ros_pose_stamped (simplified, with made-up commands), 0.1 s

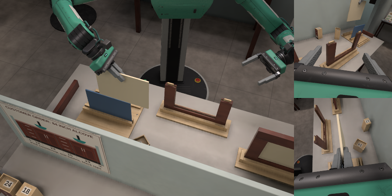R 714 -265 369, 25 64 -72, 94 -35 1, 6. L 600 274 273, 36 -90 -24, -93 -37 0, 110. Base. Camera 1449 -151 1177, -62 -2 -79, -1 100 -1
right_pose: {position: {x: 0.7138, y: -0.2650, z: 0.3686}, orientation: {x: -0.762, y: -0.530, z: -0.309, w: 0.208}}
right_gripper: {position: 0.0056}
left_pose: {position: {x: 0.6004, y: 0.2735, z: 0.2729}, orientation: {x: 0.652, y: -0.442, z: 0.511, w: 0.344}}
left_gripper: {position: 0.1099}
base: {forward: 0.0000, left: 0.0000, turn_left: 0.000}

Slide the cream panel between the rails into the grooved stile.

right_pose: {position: {x: 0.7042, y: -0.2127, z: 0.3750}, orientation: {x: -0.761, y: -0.530, z: -0.310, w: 0.209}}
right_gripper: {position: 0.0004}
left_pose: {position: {x: 0.6003, y: 0.2735, z: 0.2729}, orientation: {x: 0.652, y: -0.442, z: 0.511, w: 0.344}}
base: {forward: 0.0001, left: 0.0000, turn_left: 0.000}
